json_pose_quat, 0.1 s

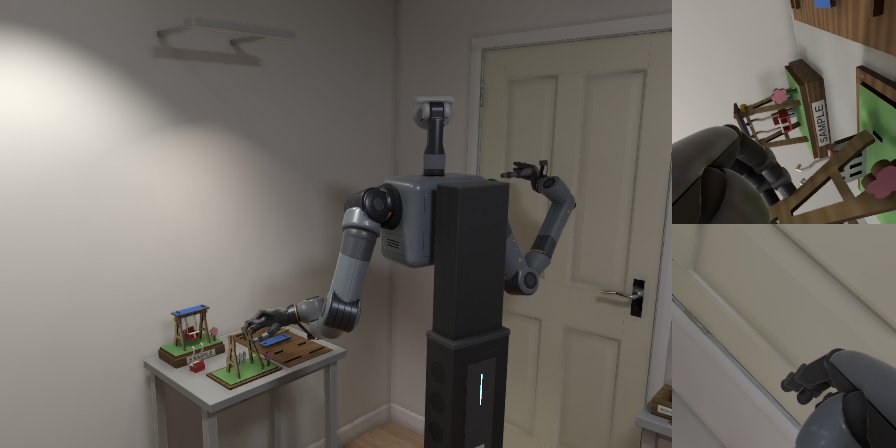R 243 -532 601, 94 35 3, 34 -92 20, 96, tips 17 -13 122, 29 106 123, 6 107 125, -18 107 121. L 382 446 111, -19 91 -37, -97 -24 -8, 26, tips 18 -26 123, 25 -68 125, 6 -70 124, -14 -43 57. Base. Camera -1169 1048 776, 85 -50 -18, -51 -86 0
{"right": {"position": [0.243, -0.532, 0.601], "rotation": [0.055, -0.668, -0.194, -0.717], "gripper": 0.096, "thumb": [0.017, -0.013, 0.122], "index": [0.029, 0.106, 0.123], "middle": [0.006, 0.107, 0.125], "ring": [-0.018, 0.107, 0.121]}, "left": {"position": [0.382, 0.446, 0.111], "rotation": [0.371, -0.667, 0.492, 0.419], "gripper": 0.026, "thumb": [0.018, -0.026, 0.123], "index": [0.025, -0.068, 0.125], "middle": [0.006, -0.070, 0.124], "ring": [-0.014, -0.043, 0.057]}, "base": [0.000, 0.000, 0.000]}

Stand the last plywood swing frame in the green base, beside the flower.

{"left": {"position": [0.381, 0.446, 0.109], "rotation": [0.368, -0.663, 0.498, 0.420], "gripper": 0.011, "thumb": [0.020, -0.046, 0.117], "index": [0.024, -0.053, 0.121], "middle": [0.006, -0.065, 0.122], "ring": [-0.013, -0.042, 0.057]}}
